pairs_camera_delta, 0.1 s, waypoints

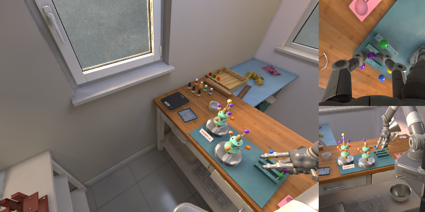R 684 344 753, -5 70 71, -95 -25 18, 22, tips 0 -25 176, 30 125 157, 0 21 179, -30 125 157. Base. Camera 872, 0 -71 -70

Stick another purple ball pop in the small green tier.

position x=+0 y=+0 z=+0 rotation rx=-0.2 ry=-0.2 rz=+0.4 grip=-18 thumb thumb_x=+0 thumb_y=+13 thumb_z=-5 index index_x=+0 index_y=-7 index_z=+6 middle middle_x=+0 middle_y=-17 middle_z=-7 ring ring_x=+0 ring_y=-7 ring_z=+6 | base forward=+0 left=+0 turn_left=+0.0
